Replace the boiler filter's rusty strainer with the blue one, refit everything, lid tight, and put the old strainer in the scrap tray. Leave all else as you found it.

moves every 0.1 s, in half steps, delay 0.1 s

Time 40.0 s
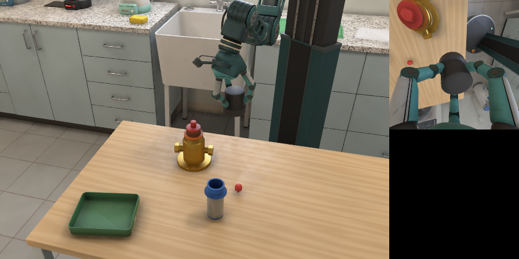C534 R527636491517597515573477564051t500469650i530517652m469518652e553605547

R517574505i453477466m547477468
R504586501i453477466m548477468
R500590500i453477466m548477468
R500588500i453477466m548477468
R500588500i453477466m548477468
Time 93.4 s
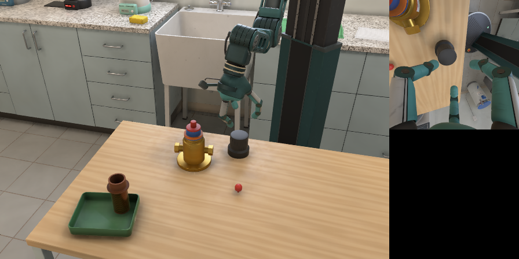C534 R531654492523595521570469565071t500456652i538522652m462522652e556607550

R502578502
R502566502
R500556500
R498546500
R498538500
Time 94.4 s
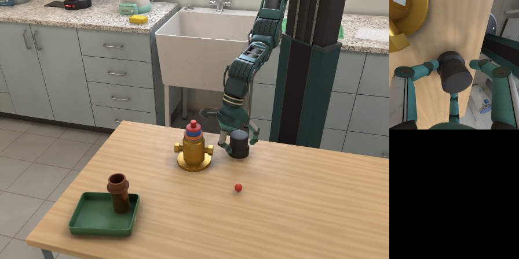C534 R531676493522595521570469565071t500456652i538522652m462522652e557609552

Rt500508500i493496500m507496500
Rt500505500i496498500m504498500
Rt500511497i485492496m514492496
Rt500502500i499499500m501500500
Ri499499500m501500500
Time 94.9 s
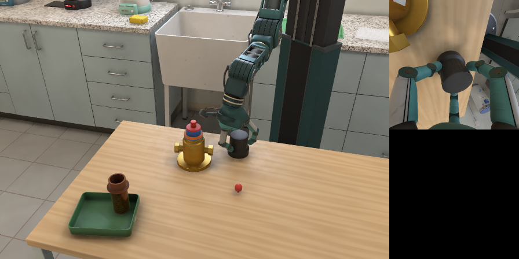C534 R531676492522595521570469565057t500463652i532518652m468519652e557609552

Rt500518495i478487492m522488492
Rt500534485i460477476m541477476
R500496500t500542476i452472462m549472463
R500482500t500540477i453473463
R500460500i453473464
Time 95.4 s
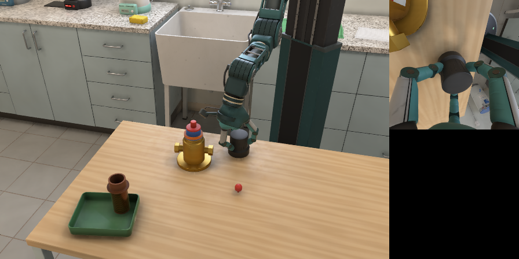C534 R531675493522595521570469565052t500467651i530517651m470518651e557609552

R500436500t500538478
R500418500
R500408500
R500404500
R500404500
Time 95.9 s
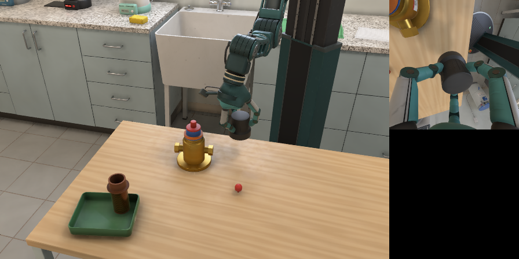C534 R531656493522595520570470565051t500467651i530517651m470518651e557609552

R496408499
R480422494500504500500
R459440487500506500500
R431464480498510502500
R410482474498514502500
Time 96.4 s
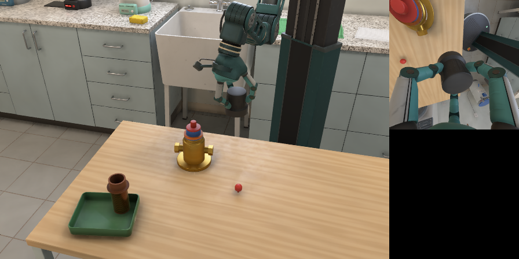C534 R525635491522596519572470563051t500467651i530517651m470518651e553603545

R401490472498516502500
R401490472497516505500
R408492475495514505500
R423494478497512505500
R448506485497508505500
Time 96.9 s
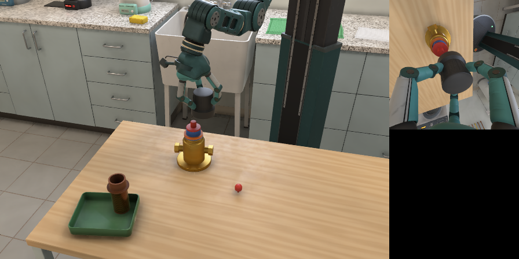C534 R500633484522596514581473553051t500467651i530517651m470518651e539589538

R476516492t500538479i452474464m548473464
R493514497498502502500i452474464m548473464
Ri452474464m548474464
R500500500i452474464m548474464
Ri452474464m548474464
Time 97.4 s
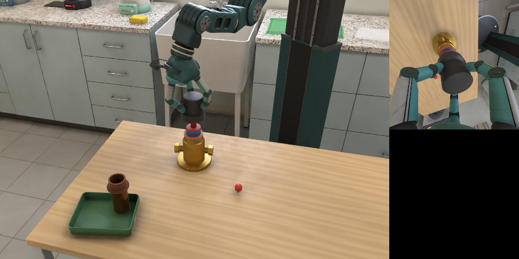C534 R495635482521597513583475550051t500467651i530517651m470518651e535584537

R500502500i452474464m548474464
R502512498i452474464m548474464
R502524498502500500500i452474464m548474464
R502532498i452475464m548474464
R502536498i452475464m548474464
R500532500i452475464m548474463
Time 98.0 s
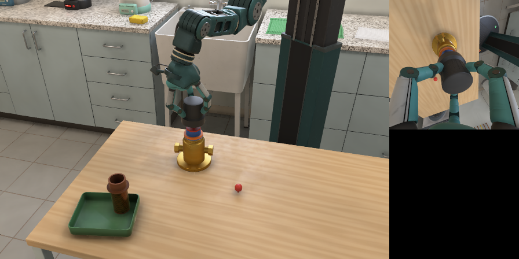C534 R495638482521597514583475550051t500467651i530517651m470518651e535584536

R500524502i452475464m548474463
R500512502i452475464m548474463
R500504500i452475464m548474464
Ri452475464m548474464
Ri452475464m548474464
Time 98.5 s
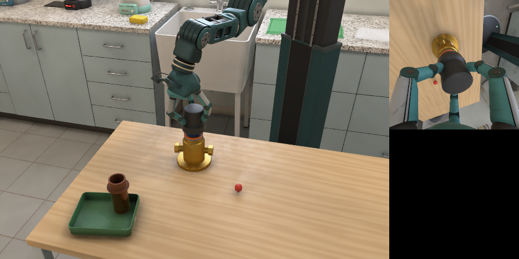C534 R495645482521597514583475550051t500467651i530517651m470518651e535584537

R500500500i452475464m548474464
R500504502i452475464m548474463
R500510502498500500500i452475464m549474463
R500514500i452475464m549474463
R500516500i452475464m549474463
R500516500i451475464m549475463
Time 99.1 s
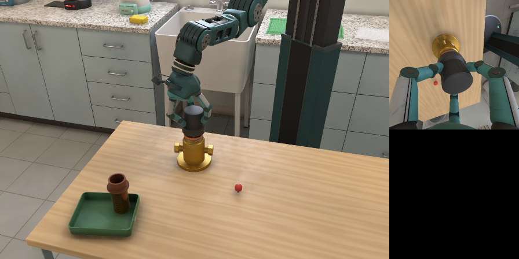C534 R495646482521597513583476551051t500467651i530517651m470517651e536585537

R500514500i451475464m549475463
R500512500i451476464m549475463
R500510500i451476464m549475463
R500508500i451476464m549475463
R500506500i451476464m549475463
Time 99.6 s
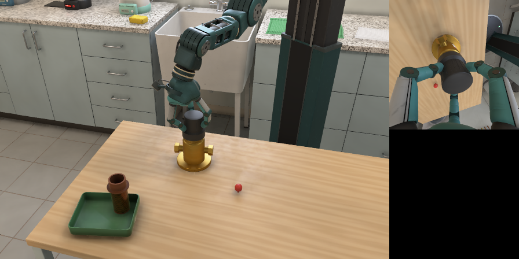C534 R495650481521597513583476550051t500467651i530517651m470517651e535585537

R500504500i451476464m549475463
Ri451476464m549475464
Ri451476464m549475463
Ri451476464m549475463
R500502500500504500500i451476464m549475463
R500502500500522500500i451476464m549475464
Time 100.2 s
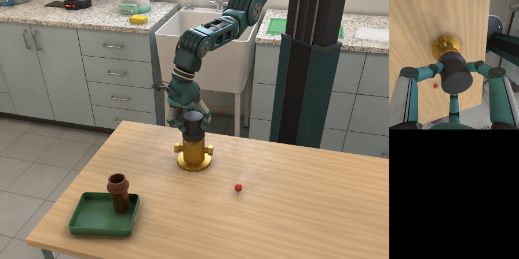C534 R495651482521597513583475550051t500467651i530517651m470517651e535584537

R500502502500546500500i451476464m549475464
R501502504502576498500i451476464m549475463
R501502504502598498500i451476464m549475463
R501502504500608498500i451476464m549475463
R501502504500610498500t500537480i451476464m549475463
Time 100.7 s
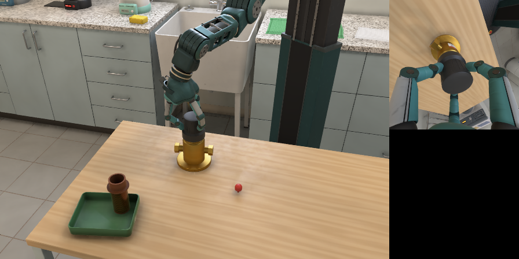C534 R495651482526597503596474512051t500467651i530517651m470517651e534582535

R503502504500610498500i451476464m549475463
R503502504500610498500i451476464m549475463
R502502502500610498500i451476464m549475463
R504502501500610498500i451476464m549475463
R504502499500610500500i451476464m549475463
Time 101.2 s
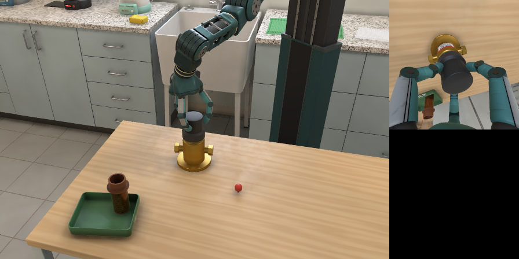C534 R495652483515596477553473420051t500467651i530517651m470517651e533579534

R504502499500610500500i451476464m549475463
R504502497498610498500i451476463m549475462
R502502498498608498500i451476463m549475462
R502502498498610500500i451476463m549475462
R501502496498610500500i451476463m549475462
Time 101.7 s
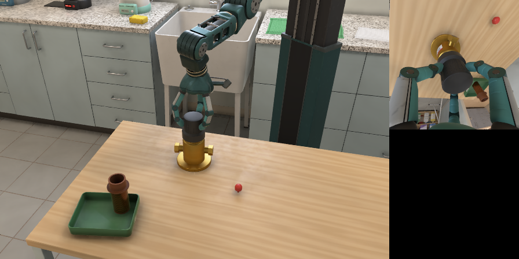C534 R496652483489596475461473412051t500467651i530517651m470517651e533578534

R499502496498610500500i451476463m549475462
R499502496498610500500i451476463m550475462
R497502496498610500500i450476463m549475462
R497502496498610500500i450476463m550475462
R495502497498612502500i450476463m550475462
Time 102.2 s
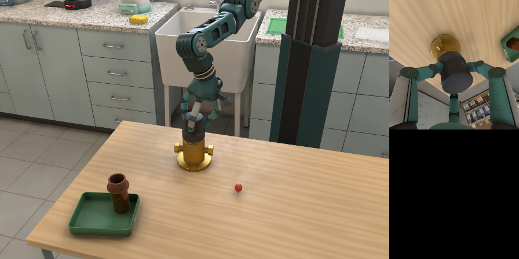C534 R496652482473596494407473476051t500467651i530517651m470517651e533578534

R495502497498610502500i450476463m550475462
R495502497498610502500i450476463m550475462
R494502499500612502500i450476463m550475462
R494500499500612502500t500537481i450476463m550475462
R494500501500606502500i450476463m550475462
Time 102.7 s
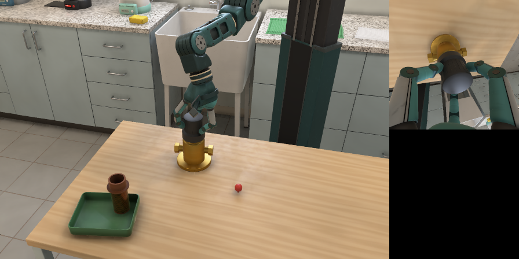C534 R496652481481596519430473566051t500467651i530517651m470517651e533579535

R494500501500586502500i450476463m550475462
R496502503500564502500i450476463m550475462
R496500503500534502500i450476463m550475462
R498500502500512502500i450476463m550475462
Ri450476463m550475462
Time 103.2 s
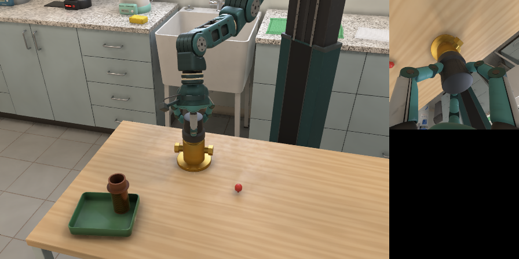C534 R495652481500596527498473596051t500467651i530517651m470517651e533581536

Rt500536481i450476463m550475462
R498500502502500500500t500529487i460480476m541479475
R498498502502502500500t500510497i484493495m516492495
R500496500502504500500t500499500i500500501m500500501
R500496500t500499500i501500500m499500500
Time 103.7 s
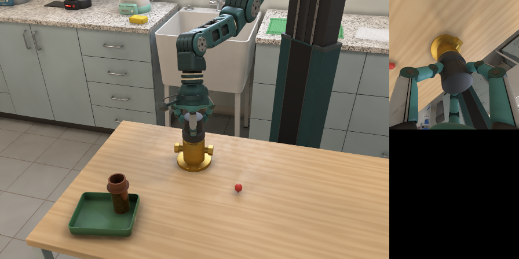C534 R495652481500596527499473596052t500467651i530517651m470518651e533581536

R500498500500494500500t500499500i501501500m499501500
R502498502500472500500t500499499i501501499m499501499
R502498502500450500500t500497500i502501500m498501500
R504500501500422500500i502501500
R505500503500400500500t500498500m499501500
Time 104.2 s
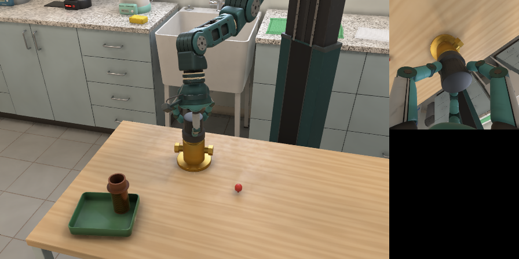C534 R496651481495596527482473595059t500463651i533519652m467519652e533581535

R505500503500388500500
R505500503500386500500t500499500i501501500
R503500504500386500500t500498501i502501500m499501500
R501500506500388500500
R501498506502388498500t500498501i502501501m499501501
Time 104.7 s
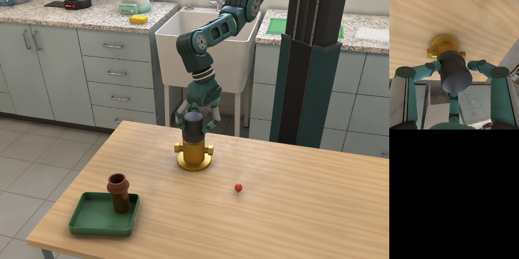C534 R496652482474596510411472537063t500460651i535520652m465520652e533581535

R501498506502386500500
R499498504500386500500
R499500504500386500500
R496500503502388500500
R496500503502388500500
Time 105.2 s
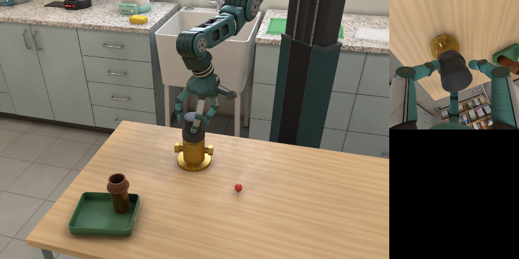C534 R496651482478596483424472442067t500458652i537521653m464521653e533580535

R496500501500386500500
R496500501500386500500
R496500499500386500500
R496498499500386500500
R498500498502388500500
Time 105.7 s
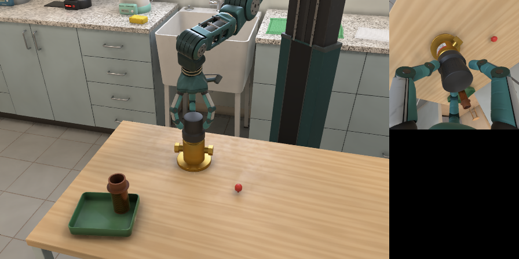C534 R495651483504596472512472405067t500458652i537521653m464521653e533579535

R497500496500388502500
R497500494500388500500
R497502496500386500500
R499500494500386500500
R499500496500392500500
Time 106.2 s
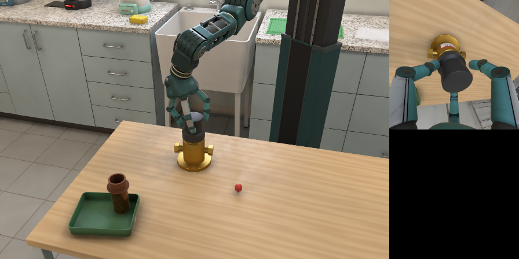C534 R495651482525596487584472454067t500458652i537521653m464521653e533579535

R499498496500410500500
R500500498498436502500
R500500498498466500500
R500502500500488500500
hold
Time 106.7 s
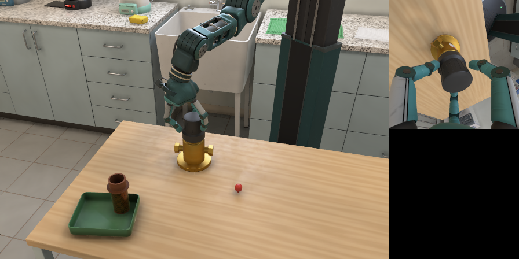C534 R495651482526596508592473529067t500458652i537521653m464521653e534581535

hold
hold
hold
R500500502500502500500t500505500i495497500m505497500
R500500502500506500500
R500500500500506500500t500505500
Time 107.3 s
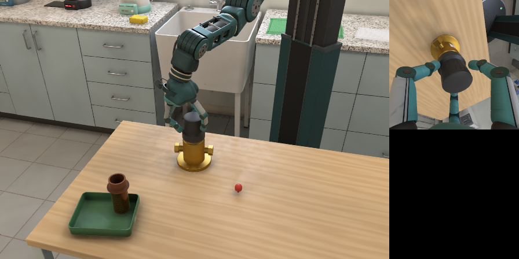C534 R495652482526596508592473529062t500461652i535520653m466520653e534581535

R500500500500508500500t500505500i495497500m501500500
R500498500500514500500t500502500i498499500m501499500
R500500502500522500500t500516495i479488492m522487492
R500500502500536500500t500532485i461477476m541477476
R500500502500552500500t500541476i451472461m550471461
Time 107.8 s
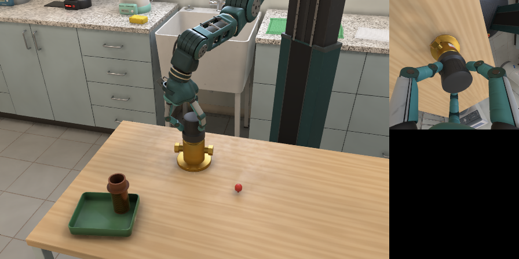C534 R495652482527596504595473516054t500466652i531518652m469518653e534581535

R501498504500576500500t500538479i453473465m547473464
R501498506500598500500t500536481i454474466m546474466
R503498506500608500500t500535482i455474467m546474467
R505496503500610500500
R505496503500612498500
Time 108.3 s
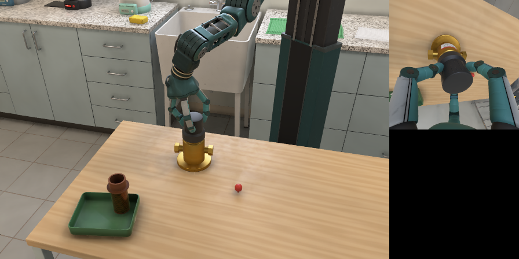C534 R495652483523596486582473450052t500468651i530517652m469518652e534581535

R504498501500610498500
R504498501500610500500
R504496499498612500500
R504496499498610500500
R504496497498610498500
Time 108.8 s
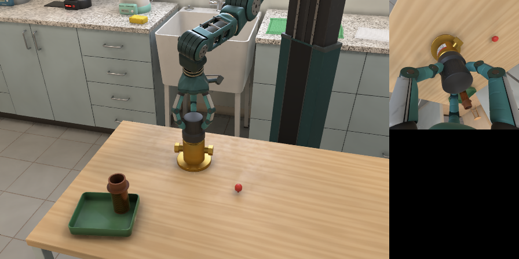C534 R496652483497596473491473404052t500468651i530517652m469518652e534580535

R501496496498610498500
R501496496498610500500
R501496496498610500500
R499496496498612500500
R497496496498612500500
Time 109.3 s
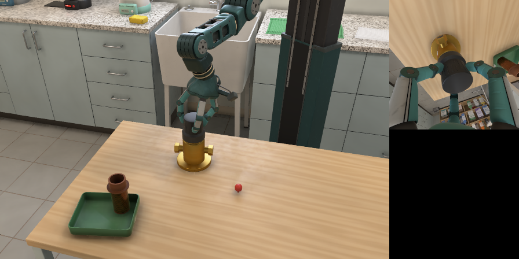C534 R496652482475596488414473457052t500468651i530517652m469518652e533579534

R497496496498612500500
R495496497498612502500i454475467m547474466
R495496497498612502500
R495496497498612502500i454475467m547474466
R494496499498610502500i454475467m547474466
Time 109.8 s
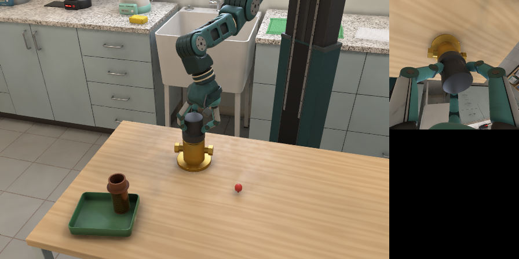C534 R496652481477596515418472550052t500468651i530517652m469518652e533579535

R494496499498612502500i454475467m547475466
R494496501498608502500i454475467m547475466
R494496501500590502500i454475467m547475466
R496496503500564502500i454475467m547475466
R498496502500536502500i454475467m547475466
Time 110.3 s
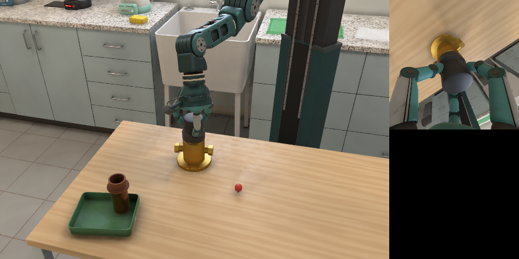C534 R495652481498596527489473596052t500467651i530517652m469518652e533580535

Ri454475467m547475466
Ri454475467m547475466
Ri454475467m547475466
Rt500527488i462480478m538480478
R500496502500502500500t500510497i486492495m515492495
R500496502500504500500t500499500i500500501m500500501
